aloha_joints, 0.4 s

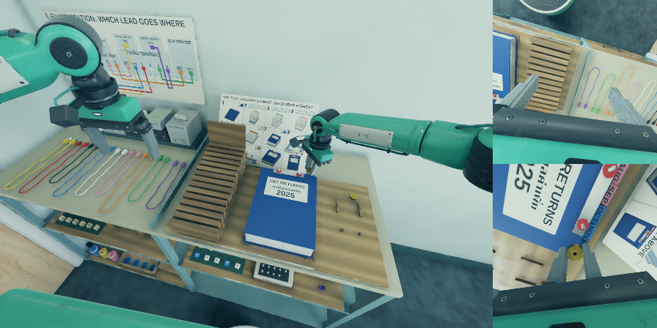R joints 91 23 -111 71 -82 71 -73, 706 -142 116, 0 0 -100, 87 49 0, 23. L joints 115 69 -94 124 109 -101 57, 435 324 379, 0 0 -100, 0 100 0, 110. Torso joints 704. Base. Camera 137 14 678, 70 11 -70, 16 -99 0
[2.008, 1.205, -1.633, 2.173, 1.897, -1.764, 0.995, 1.00, 1.587, 0.395, -1.929, 1.237, -1.438, 1.238, -1.265, 0.21, 0.704, 0.000, 0.000, 0.000]

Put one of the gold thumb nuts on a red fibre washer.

[2.008, 1.205, -1.633, 2.173, 1.898, -1.763, 0.996, 1.00, 1.571, 0.332, -1.909, 1.156, -1.432, 1.256, -1.459, 0.00, 0.704, 0.000, 0.000, 0.000]
